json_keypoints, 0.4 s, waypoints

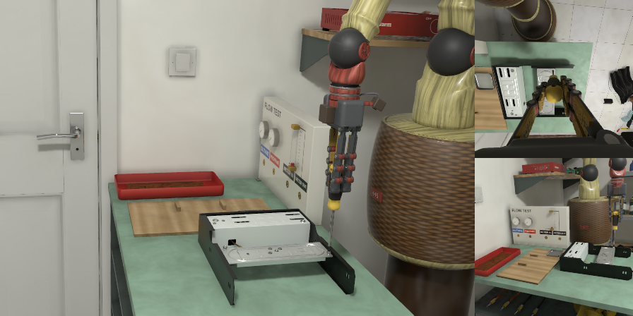R 429 224 233, 0 2 -100, -6 100 2, 31. Camera 976 1344 620, -27 -92 -27, -96 26 5
{"arm": {"points": [428.9, 221.6, 352.8, 430.2, 198.3, 232.4, 427.4, 248.8, 233.3]}}

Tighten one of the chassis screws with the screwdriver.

{"arm": {"points": [425.5, 222.6, 348.2, 411.2, 210.5, 227.8, 444.3, 235.7, 228.6]}}
